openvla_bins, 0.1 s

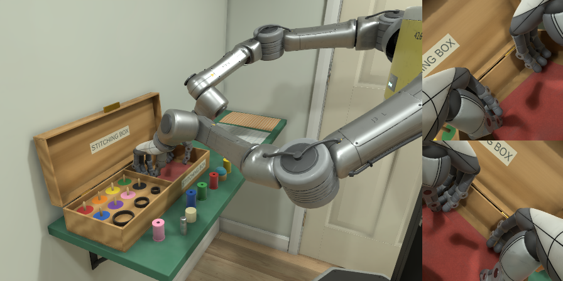R -115 63 1036, -6 92 40, -97 -15 20, 37, tips 14 24 134, 25 77 135, 7 77 135, -11 78 132. L -177 106 930, -9 90 43, 81 32 -50, 0, tips 17 -43 134, 25 -59 136, 7 -58 135, -11 -58 131. Base. Camera 498, 3 -92 -39

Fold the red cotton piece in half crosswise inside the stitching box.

129 128 128 128 128 128 90 128 128 128 128 128 128 128 128 128 128 128 128 129 128 128 127 129 127 8 128 129 129 128 128 128 128 127 128 128 127 128 128 128 128
